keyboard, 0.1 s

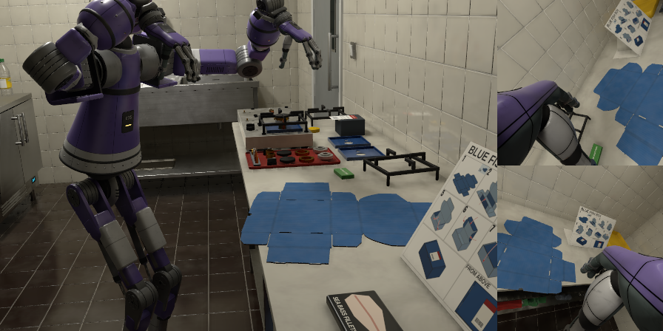R -189 156 1391, 0 100 0, 84 0 -55, 96, tips 15 -12 123, 21 106 124, 4 106 125, -13 107 122. L 149 174 1705, 0 100 0, -84 0 55, 96, tips 15 12 123, 21 -106 124, 4 -106 125, -12 -107 122. Base. Camera 1420, -1 28 96, 100 4 0

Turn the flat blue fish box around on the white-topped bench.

B 2 -16 1.2
